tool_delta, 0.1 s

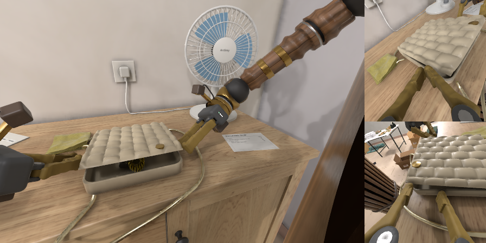R 11 218 336, -68 53 -50, -28 45 85, 54. L -219 209 253, 33 53 78, 92 0 -39, 0. Camera 1067, 1 42 91, 100 -1 0

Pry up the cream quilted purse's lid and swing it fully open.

R512499496487501484499 L506506501499500501501
